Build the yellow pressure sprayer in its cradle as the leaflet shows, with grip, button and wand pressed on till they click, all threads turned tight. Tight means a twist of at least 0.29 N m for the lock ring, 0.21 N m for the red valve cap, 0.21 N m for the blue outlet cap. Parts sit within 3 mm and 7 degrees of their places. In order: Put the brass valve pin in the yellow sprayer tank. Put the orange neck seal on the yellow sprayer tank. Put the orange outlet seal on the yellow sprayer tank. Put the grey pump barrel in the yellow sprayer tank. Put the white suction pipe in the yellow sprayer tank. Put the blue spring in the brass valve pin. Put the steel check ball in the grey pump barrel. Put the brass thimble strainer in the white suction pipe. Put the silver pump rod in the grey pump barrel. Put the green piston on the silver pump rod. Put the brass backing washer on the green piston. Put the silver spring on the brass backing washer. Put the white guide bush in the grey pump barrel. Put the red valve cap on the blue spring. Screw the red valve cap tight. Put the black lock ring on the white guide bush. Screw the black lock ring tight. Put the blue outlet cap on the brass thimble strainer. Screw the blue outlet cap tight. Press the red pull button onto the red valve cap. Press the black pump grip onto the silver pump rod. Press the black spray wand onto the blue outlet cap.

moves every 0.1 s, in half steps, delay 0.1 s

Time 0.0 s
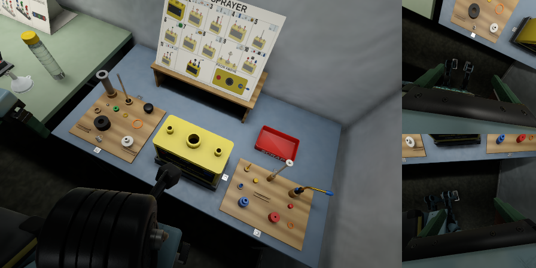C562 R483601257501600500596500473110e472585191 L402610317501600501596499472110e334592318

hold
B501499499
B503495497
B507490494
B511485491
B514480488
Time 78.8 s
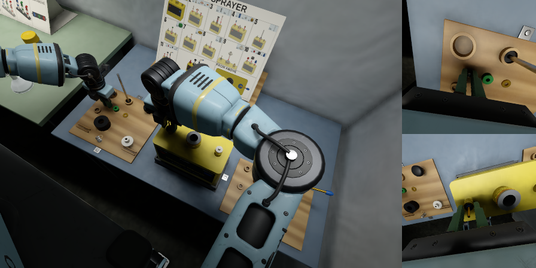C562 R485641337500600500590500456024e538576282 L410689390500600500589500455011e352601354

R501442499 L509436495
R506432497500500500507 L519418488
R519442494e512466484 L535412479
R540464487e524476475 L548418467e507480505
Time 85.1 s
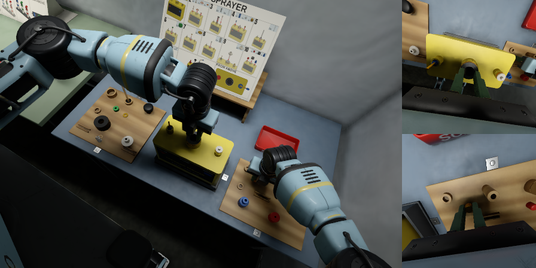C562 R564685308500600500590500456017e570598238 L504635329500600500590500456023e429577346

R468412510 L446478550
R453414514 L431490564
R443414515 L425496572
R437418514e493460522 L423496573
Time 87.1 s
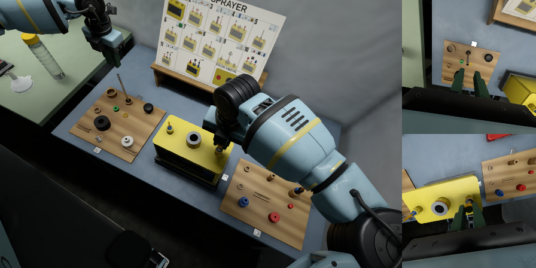C562 R523632319500600500590500456017e564573253 L432636396500600500589501455023e365581359

R500500500 L500520500
hold
hold
hold
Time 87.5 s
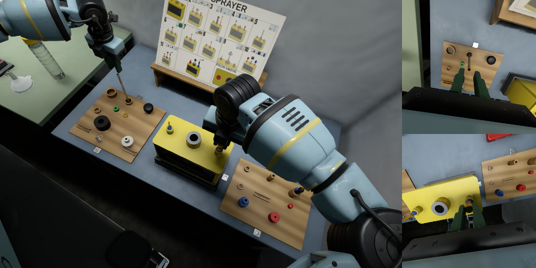C562 R523632319500600500590500456017e564573253 L432641396499600501589501455023e365583359

R500502500 L500502500
R500506500 L501506499499500499500
R501510499 L500510497
R501512499 L500512497
R500510500 L500512497
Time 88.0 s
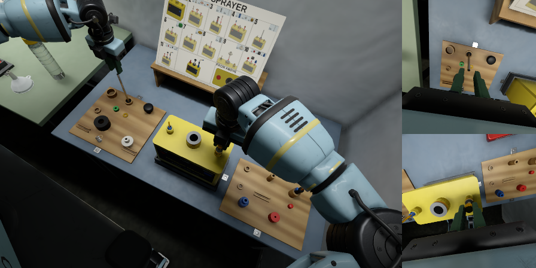C562 R523634319500600500590500456017e564574253 L432642396500600500589500455023e365583359

R499510499 L500510497
R499510499 L499510499
R500510500 L500510500
R501510501 L500510500
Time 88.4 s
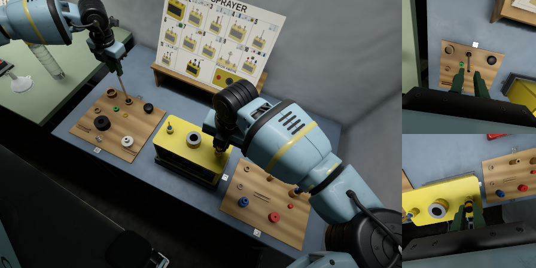C562 R523636318500600500590500456017e564575253 L432645395500600500589500455023e364584359

R501510501 L501510499
R500510500 L500512500
R500510500 L500512500
R500508500 L500512500
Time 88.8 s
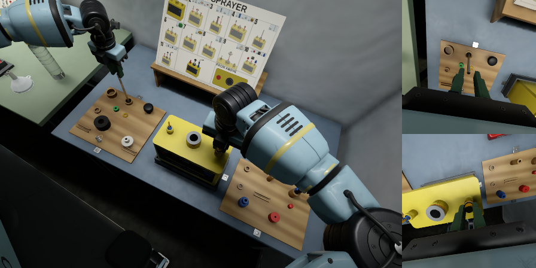C562 R523638318500600500590500456017e564576253 L432647395500600500589500455023e365585359

L500510500
R500500500 L500498500
hold
hold
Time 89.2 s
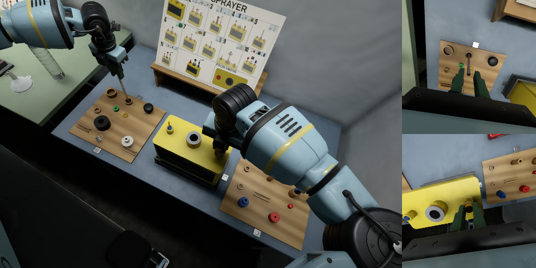C562 R523638319500600500590500456017e564576253 L432648395500600500589500455023e365586359

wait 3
L501508501
L500518503
L500522503
L500518503
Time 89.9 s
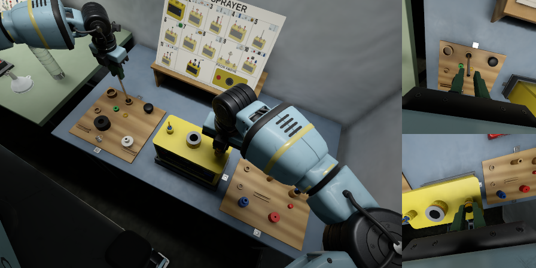C562 R523638318500600500590500456017e564576253 L432650396500600500589500455023e365587359

L500512500
hold
L500500500
hold
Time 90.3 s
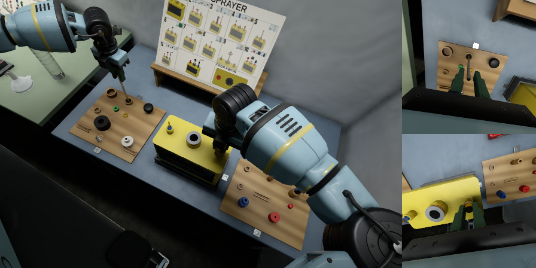C562 R523638319500600500590500456017e564576253 L432652396500600500589500455023e365588359

hold
R500500500500500500512 L500500500500498500477
hold
hold
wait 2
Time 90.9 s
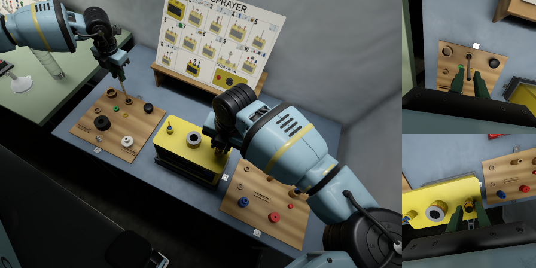C562 R523638319500600500590500456029e564576253 L432652396500600500590500456023e365588359

hold
hold
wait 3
R500482500 L500482500
R501466499500500500516 L500462500
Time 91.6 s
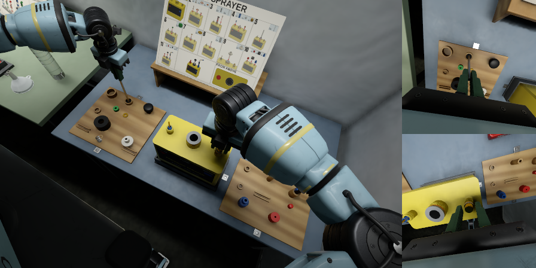C562 R523638319500600500590500456029e564576253 L432652396500600500590500456006e365588359

R509460492500498500500 L503434497
R519470485500496500500 L506414495
R537496472500488500500 L513400488
R550526460500478500500 L522400480
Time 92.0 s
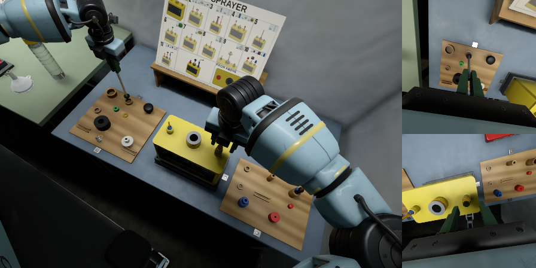C562 R525631317500600500590500457045e565574251 L432639395500600500590500456006e365583359

R563546447500472500500e531524433 L534402469e521450497
R570554443500468500500e530526423 L543410461
R573556441500468500500e524526423 L551420453
R575556439500468500500 L559432446
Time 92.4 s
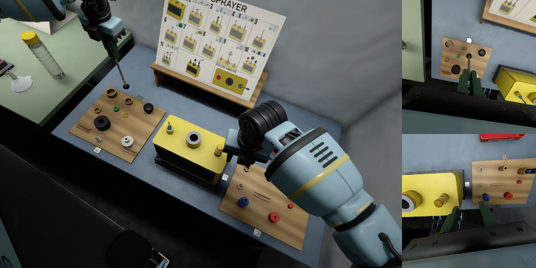C562 R538639306500600500597500476045e571578237 L439618389500600500590500456006e369573359

R573554441500466500500 L566442439
R572558439500466500500 L569456433
R575556439500468500500 L574460432
R575556439499468499500 L575466431
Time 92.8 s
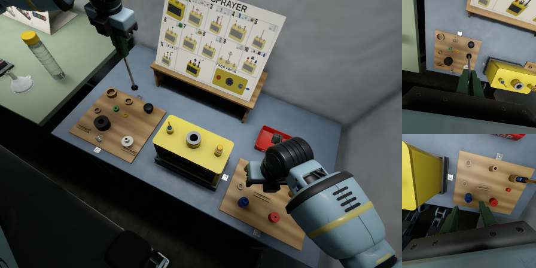C562 R552650295500600500600500498045e574585220 L451607378500600500590500456006e380566358

R573556441500466500500 L575468431
R570558443500468500500 L575468431
R558562454500476500500e497510465 L575468431e572468477
R539564469501482499500 L576468430
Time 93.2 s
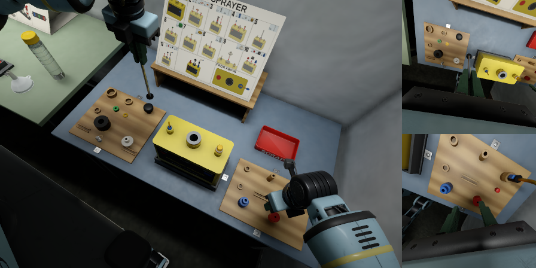C562 R570664280499600500597501524045e574589206 L469598361500600500590500456006e395561356

R519554485 L575468431
R506540495 L574468429
R500522500 L574468429
L575470431
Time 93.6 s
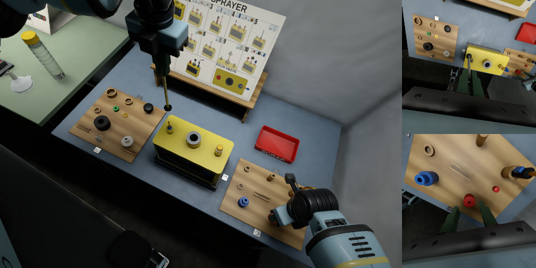C562 R575676276500600501595500532045e574592204 L485591345500600500590500456006e411555349

L569482436
R500498500 L560498444
L543526461
L525548477
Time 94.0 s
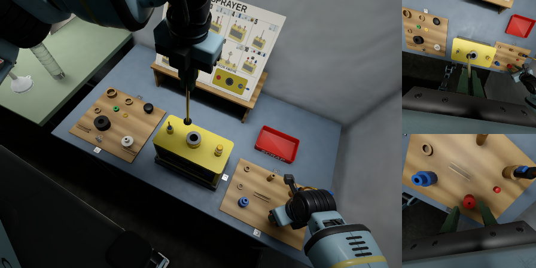C562 R575677275500600500595500532045e574592204 L500587331500600500590500456006e426553339

L510552491e505518506
L503538497
L500520500
hold
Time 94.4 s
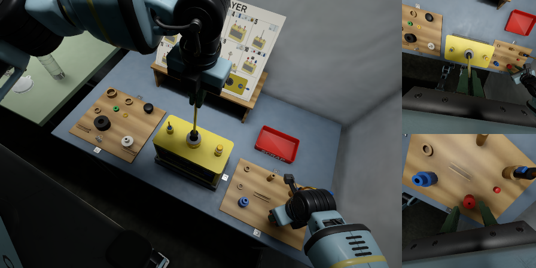C562 R575677276500600500595500532045e574592204 L504596328500600500590499456006e429556339

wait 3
L500500500
hold
hold
L500502500
L499506499
L499510499
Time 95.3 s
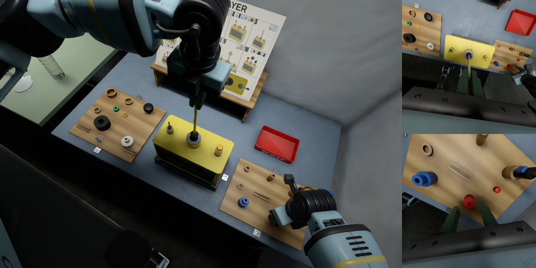C562 R575677276500600500595500532045e574592204 L504598328501600500590499456006e429557339

L499510499
L499510501
L499510501
L500510500
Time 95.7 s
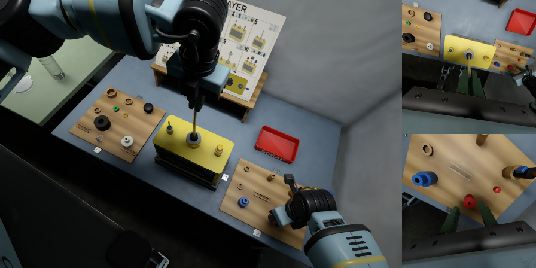C562 R575677276500600500595500532045e574592204 L504600328501600500590499456006e428558340

L500510500
L500510500
L500510500
L500510500
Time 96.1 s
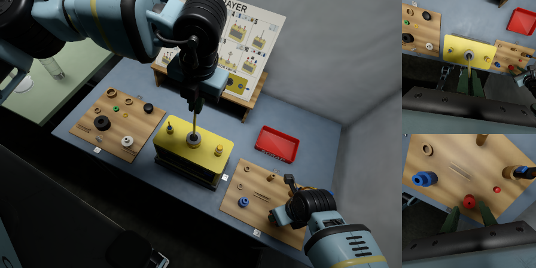C562 R575677276500600500595500532045e574592204 L504602328501600500590499456006e428559341

L500510500
L500506500
hold
L500500500
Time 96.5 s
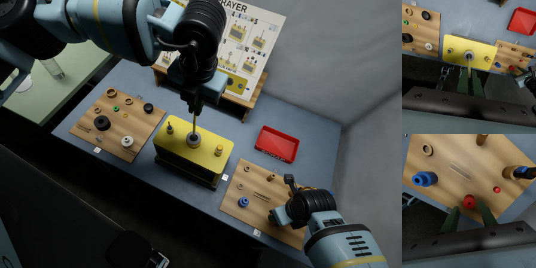C562 R575677276500600500595500532045e574592204 L504604328501600500590499456006e428560341

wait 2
L500512500
L500526503499500501500
L500542503
L501550504496500501500
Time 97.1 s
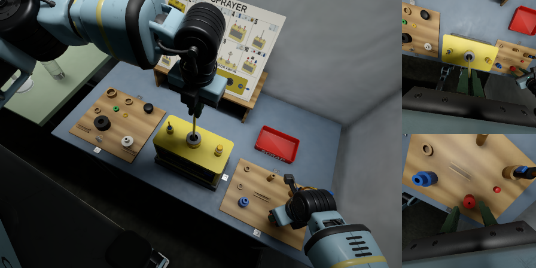C562 R575677276500600501595500532045e574592204 L504608328500600499590500456006e428561342

L503554503
L501556504497498503500
L501554501
L503552503497500500500
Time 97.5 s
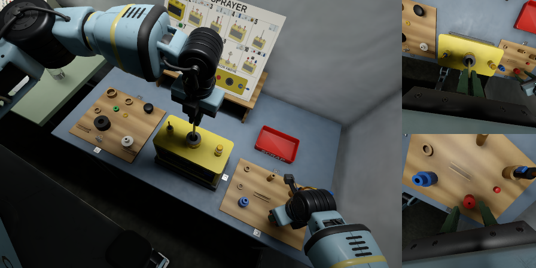C562 R575677276500600500595500532045e574592204 L504619329499600497590500457006e429568344

L501542504
L500528503499500501500
L500512500
hold
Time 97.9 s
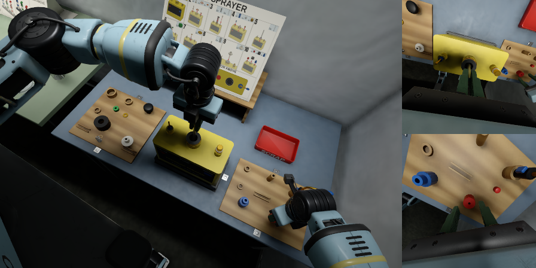C562 R575677276500600500595500532045e574592204 L504627330498600495590500457006e429573345

L500500500
hold
L500500500500500500513
hold
hold
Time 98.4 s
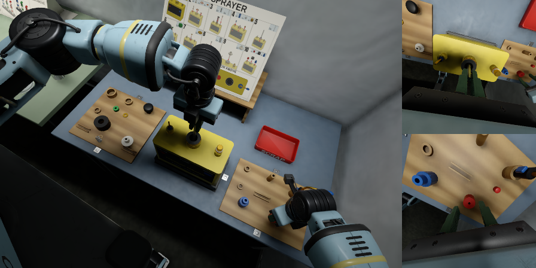C562 R575677276500600500595500532045e574592204 L504628329498600496590500457016e429573344

hold
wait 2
L500482500
L499464501
L496450504e494468497
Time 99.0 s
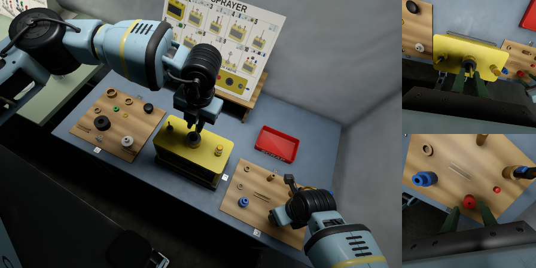C562 R575677276500600500595500532045e574592204 L504626329498600496590500457019e429573344

L490450507500500500518
L475472517
L458504528
L439530543
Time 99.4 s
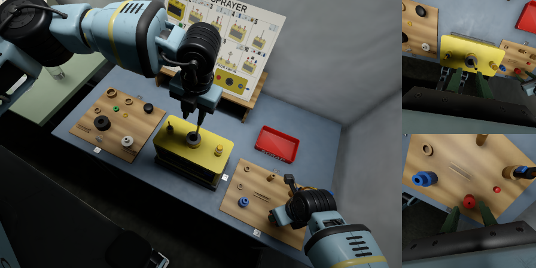C562 R575677276500600501595500532045e574592204 L503617330498600496590500456032e427567345

L426544549501500499500
L420552552
L420550552
L420552552500502500500e420520528
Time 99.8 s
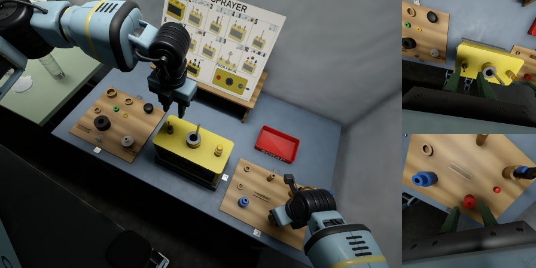C562 R575677276500600500595500532045e574592204 L487626341499600497590499456037e411572354

L421550553
L420550555
L419552553501500499500
L420552552
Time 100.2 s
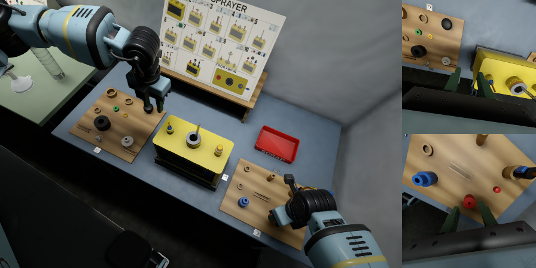C562 R575677276500600501595500532045e574592204 L469637353499600497590499456037e393577359

L421550553
L421550553501500501500
L421552553e434518496
L420552552501500499500e430516491
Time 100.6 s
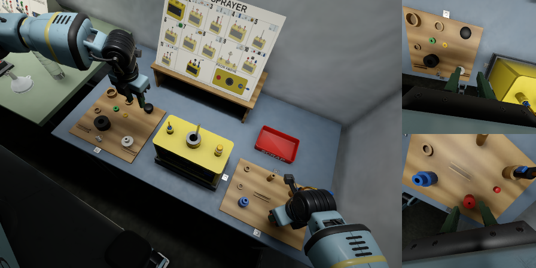C562 R575677276500600501595500532045e574592204 L452648365500600498590499456037e376583361

L421550553
L420550552
L421552551503500500500
L430556548
